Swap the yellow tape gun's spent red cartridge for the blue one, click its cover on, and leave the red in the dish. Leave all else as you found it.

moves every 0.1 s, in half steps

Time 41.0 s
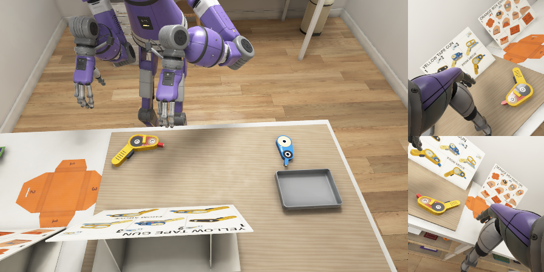C554 R399657413500600500482500402096t515488623i521606624m504606625r487607622e408665483 L468647382500600500518500598096t515512623i521394624m504394625r488393622e530635440

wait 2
Li501500500r500511501
Li502500500m501500500r500542494
Lm502500500r502564467
Li502500500r503552448
Lr503525455
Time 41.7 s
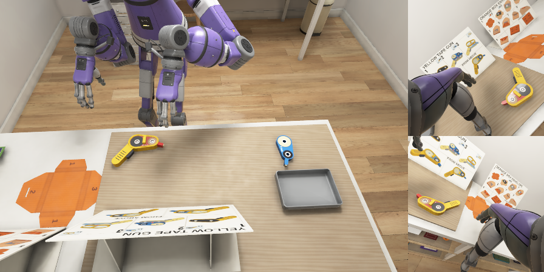C554 R399657413500600500482500402096t515488623i521606624m504606625r487607622e408665483 L468647382500600500518500598096t515512623i523394624m505394625r488448604e530635440

Lr501504475
hold
Lr500500496
hold
Ri501500500r500489501
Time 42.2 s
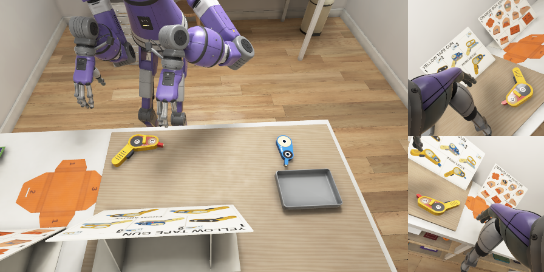C554 R399657413500600500482500402096t515488623i521606624m504606625r487607622e408665483 L468647382500600500518500598096t515512623i524395624m506394625r490460567e530635440

Ri502500500m501500500r500458494
Rm502500500r502436467
Rm502500500r503448447
Ri501500500r502476456
Rr501496478
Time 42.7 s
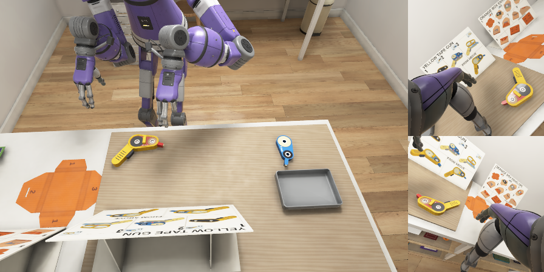C554 R399657413500600500482500402096t515488623i523605624m506606625r490540572e408665483 L468647382500600500518500598096t515512623i524395624m506394625r490460566e530635440

Rr500499493
Ri500498501r500500495 Li500502501
R503504493500492500500t500506501i500491501m500494500e485502499 L490510500500498500500t500494501i500509501m500506500
R506510482498480500500t500511501i500486501m500488500e464506496 L475526499500496500500t500489501i500513501m500512500
R511520467496466501500t500512501i500488500m500488500e437510491 L454548498500492500500t500492501m500512500
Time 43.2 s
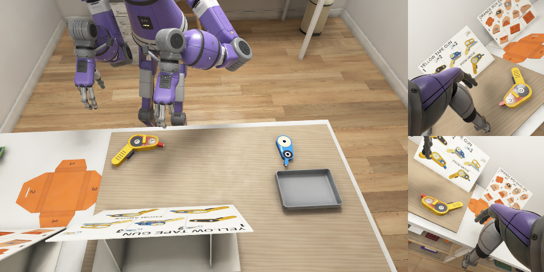C554 R400658410499600499492499400085t515496624i524594626m506598625r490540566e405666482 L464651382500600500516500599086t515504624i524406626m506402625r490460566e528637439

R515528454496452499500t500511500i500497499m500489500e411508485 L439564495500488500500t500494500i500503500m500505500
R517530447496444499500t500506500i500497500m500495500e395500480 L431572495500488500500t500498500
R519530447495442497500t500502500i500499500m500499500e391490477 L427576495500488500500t500485501i499506500m500506500r500499498
R521532446495438497500t500511501i500492501m500495500r500500498e387480471 L428576497498488500500t500497500i500501500m500503500r500499500
R521534444495438495500t500501500i500499500m500498500r500500499e394468466 L434570498498488500500t500486501i500505501m500507500r500500499
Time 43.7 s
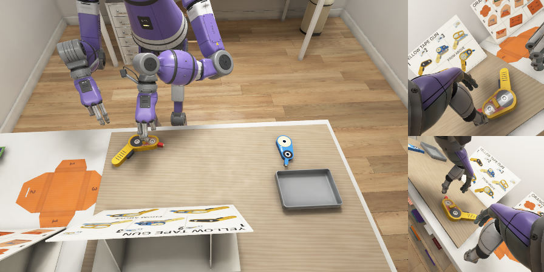C554 R405667395501600496544496410066t515507625i524587626m506589625r490540565e378664475 L445671381500600500504500600070t515494625i523410626m506409625r490459566e511647438

R519534445495440495500e424464461 L448554497500490500500t500505500i500497500m500499500r500500501
R517532445494442493500r500500501 L463538498500494500500
R519532445494440493500 L482522500498496500500i500497499
R522532442495438495500 L494510501t500503499
R521530444497442495500e493450430 L500502500500500500500
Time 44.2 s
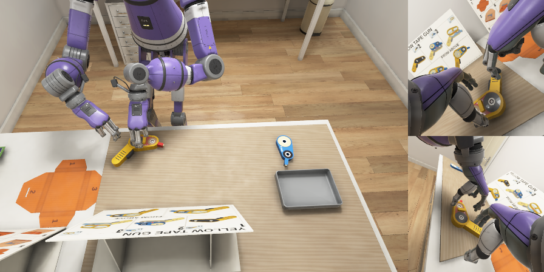C554 R411676380508600495585491448069t515504624i524589625m506589625r490540566e367654462 L439678380500600500500500600075t515498625i523408625m506408625r490459566e503651439

R518528451497448495500e502448432
R512522461497460497500
R511514473497472497500 L500498500
R507508484500482498500
hold
